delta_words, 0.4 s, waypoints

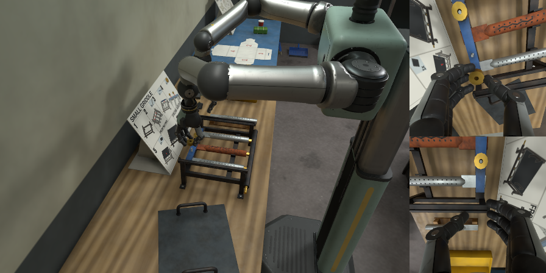R -12 757 1159, 1 100 1, -99 1 14, 33, tips 0 -26 145, 23 24 147, 0 25 147, -23 25 147. L -60 766 947, 0 100 0, 86 0 -51, 24, tips 0 19 145, 23 -14 145, 0 -22 148, -23 -13 145. Base. Camera 933, 0 62 79, 100 1 0

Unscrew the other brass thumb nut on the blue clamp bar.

R left 24 down 6 near 83 tipaway 0 open 1t500500500i500500500m500500500r500500500 L right 7 up 3 near 68 cw 16 close 15t500496499i500498500m500511497r500498500 B500500500
